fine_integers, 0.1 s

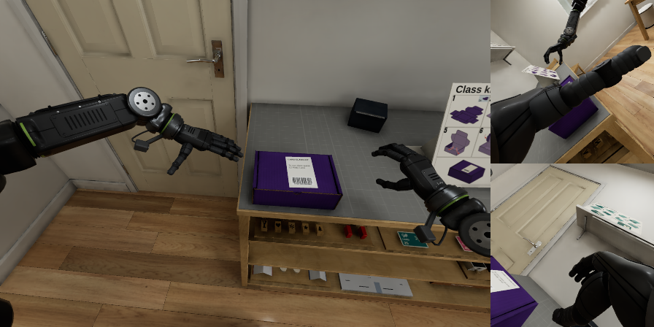R 497 -265 168, 68 37 -63, 58 25 77, 53, tips 13 7 104, 18 72 105, 3 72 105, -10 73 102, -23 75 91. L 506 144 127, 0 -21 -98, 1 98 -21, 81, tips 103 -2 27, 23 -121 81, 4 -129 85, -15 -122 82, -33 -104 70. Base. Head 6 46. Camera 133 8 530, 69 7 -72, 11 -99 0
49743,-26485,16817,13505,21191,10431,5266,1304,667,10421,1778,7202,10517,346,7184,10487,-1049,7256,10235,-2317,7463,9129,50570,14354,12657,132,31234,-3303,8060,10270,-150,2686,2263,-12063,8118,351,-12851,8537,-1528,-12171,8166,-3270,-10448,7038,0,0,0,1053,8032

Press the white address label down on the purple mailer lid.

done
